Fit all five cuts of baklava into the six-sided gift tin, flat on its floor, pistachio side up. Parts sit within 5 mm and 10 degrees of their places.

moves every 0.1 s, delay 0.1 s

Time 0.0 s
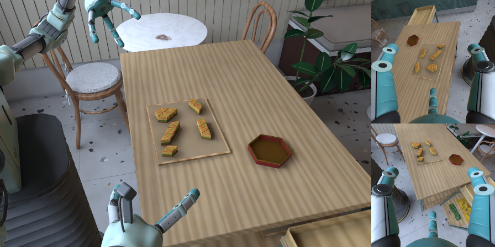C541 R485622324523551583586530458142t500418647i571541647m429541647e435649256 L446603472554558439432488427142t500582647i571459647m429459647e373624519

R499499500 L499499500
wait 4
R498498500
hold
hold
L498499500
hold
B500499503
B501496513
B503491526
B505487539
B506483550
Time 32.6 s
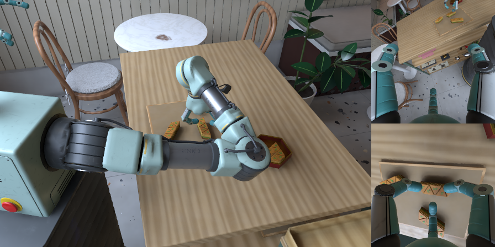C541 R516668444520595525477530407047t500467635i527516632m473515632e536640374 L361603483581558510521488403142t500582647i571459647m429459647e281624449

hold
hold
hold
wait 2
R501500499
hold
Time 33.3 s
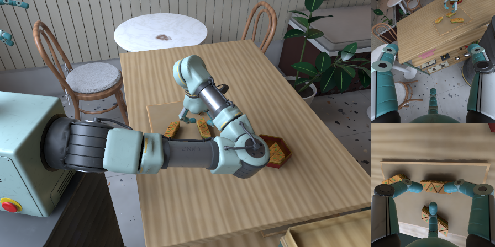C541 R514668445520595525474530408046t500469633i527515632m473516633e536640375 L361603482581558510521488403142t500582647i571459647m429459647e281624449

hold
hold
R501500500497500502500e500496505
R501501501494500505500e500494508
R503504502490500508500
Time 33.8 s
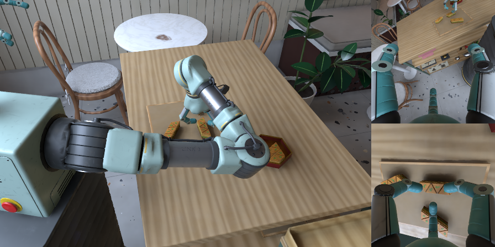C541 R514669446519595524473528408046t500469633i527515632m473516633e536639375 L361603482581558510521488403142t500582647i571459647m429459647e281624449

R503507503487500511500e499491515
R504509503485500512500e499490516
R504510503485501512500e499490516
R503510502489500509500e498494514
R501511501493500506500e499498507
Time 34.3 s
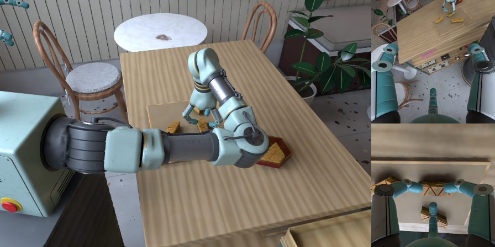C541 R515673447503600504470505405046t500469633i527515632m473516633e536635380 L361603482581558510521488403142t500582647i571459647m429459647e281624449

R500510499
R500510499
R500508499
R500505499e500499501
Re501496500
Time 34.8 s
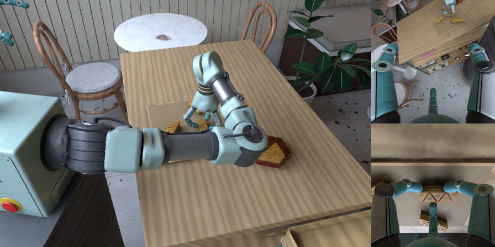C541 R515677447500600500470500405046t500469633i527515632m473516633e536636381 L361603482581558510521488403142t500582647i571459647m429459647e281624449

hold
hold
Rt500503500i496498500m504498500
Rt500504500m505497500
Rt500503500i496498500
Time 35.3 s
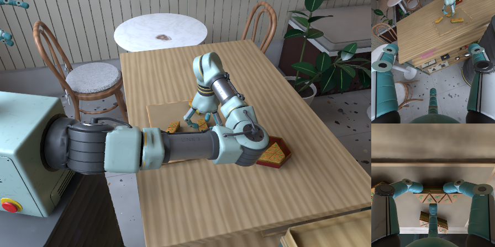C541 R515678447500600500470500405045t500469633i527515632m473516633e536634381 L361603482581558510521488403142t500582647i571459647m429459647e281624449

Rt500505500i496498500m505497500
Rt500506500i496498500m500500499
Ri500501500
Rt500499500i499500500m502499499
Rt500499498i497498498m506496497
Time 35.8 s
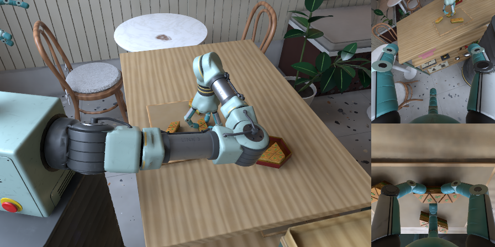C541 R515678447500600500470500405036t500476633i523513633m475515633e536634381 L361603482581558510521488403142t500582647i571459647m429459647e281624449

Ri496498498m507496498
Rt500501499
Rm505498499
R499496499m505498498
R500492499
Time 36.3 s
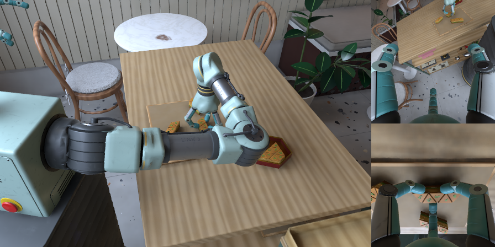C541 R515678447500600500470500405035t500474632i522511632m477513633e536634381 L361603482581558510521488403142t500582647i571459647m429459647e281624449

R503486498500502500500
R509481495500506500500e503485498
R525478489500517500500
R542477482500528500500
R557480477500537500500
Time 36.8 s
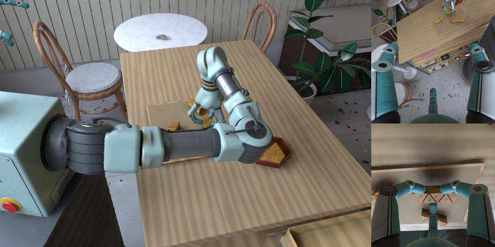C541 R520672445500600500460500409035t500474632i522511632m477513633e537630379 L361603482581558510521488403142t500582647i571459647m429459647e281624449

R565485474500542500500
R568493472500544500500
R568500472500544500500
R565504473500543500500
R560506475500539500500
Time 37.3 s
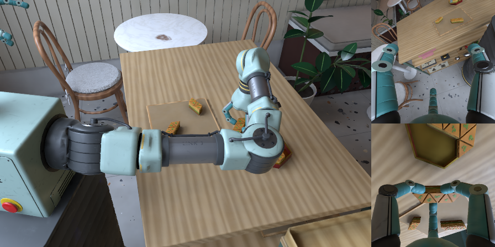C541 R548668434499600500414499449035t500474632i522511632m477513633e539624367 L361603482581558510521488403142t500582647i571459647m429459647e281624449

R544505481500529499500
R526504488500518499500i496501499m504497498
R511502494500508499500
hold
hold
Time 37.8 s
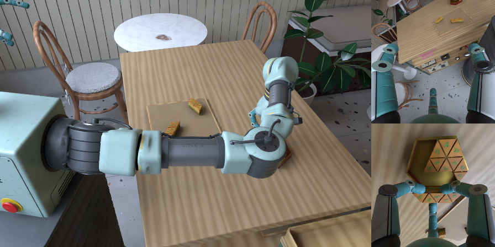C541 R563671428499600500402499481035t500474632i522512632m476513633e540623363 L362603482581558510521488403142t500582647i571459647m429459647e281624449

R499498499
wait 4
R498497500
hold
R498498499
hold
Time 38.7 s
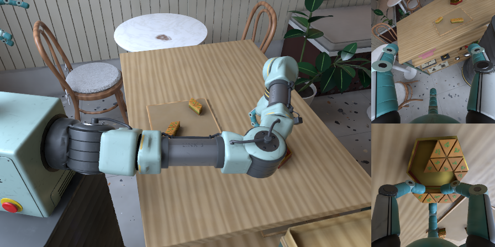C541 R563670428499600500402499481035t500474632i522512632m476513633e540623363 L362603482581558510521488403142t500582647i571459647m429459647e281624449

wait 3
R499498499500499500500
R499500499
R498502499500499499500m506498497
R498505499500499499500
R499506499
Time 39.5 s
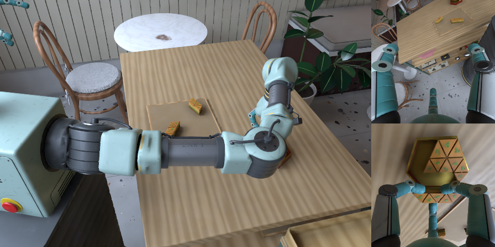C541 R563671428499600500402499480035t500474632i522512632m476513633e540623363 L362603482581558510521488403142t500582647i571459647m429459647e281624449

R499508498
R499509499
R498509499500499500500
R497509500500498500500
R496509500500497500500
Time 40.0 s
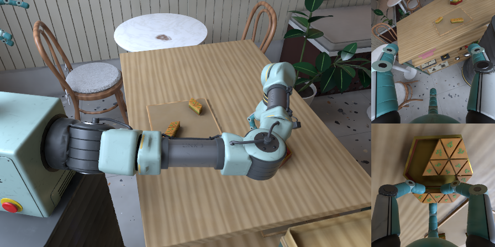C541 R563675428500600500402500479035t500474632i522512632m477513633e540624362 L362603482581558510521488403142t500582647i571459647m429459647e281624449

R496508501
R497506500500498500500
R498503500
hold
hold
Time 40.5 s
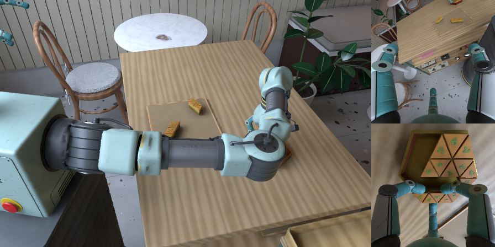C541 R562679429500600500403500476035t500474632i522512632m477513633e540625362 L362603482581558510521488403142t500582647i571459647m429459647e281624449

R499499499
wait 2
Ri498500499m504498498
Rt500501500i499500500m501499500
Rt500499500i501500500m499500500
Rt500498500i502501500m498501500
Rt500496500i503502500m497502500
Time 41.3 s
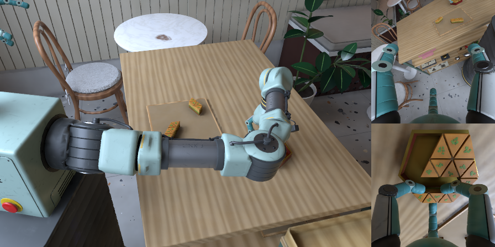C541 R562679429500600500403499476037t500474632i522512633m475514633e539625362 L362603482581558510521488403142t500582647i571459647m429459647e281624449

hold
Rm499501500
Ri501501500
Ri501501500
R499495499i501501500m501500499
R499491499t500498500i502502500m500501499
R499484499
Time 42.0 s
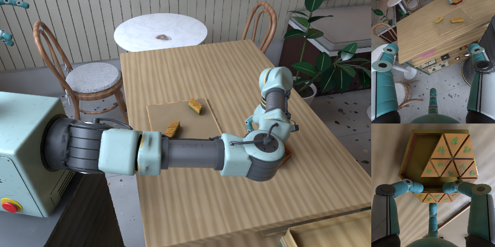C541 R562679429499600500403499476044t500470632i525514633m473515633e539625362 L361603482581558510521488403142t500582647i571459647m429459647e281624449

R498479499
R495475499501501500500m499500500
R488473500502502499500
R474473502504505498500
R457475504505509498500
